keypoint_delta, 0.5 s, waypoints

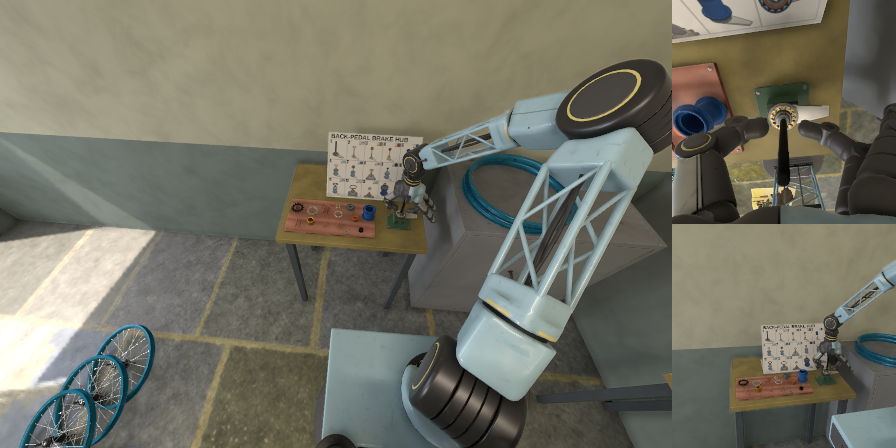R 278 795 680, 2 100 6, 97 0 -26, 36, tips 0 -31 158, 30 125 156, 0 28 161, -30 124 157. Camera 867, 0 79 61, 100 0 0

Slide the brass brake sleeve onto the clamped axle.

R491387498505501499496501501t500501500i500500500m500500500r500500500
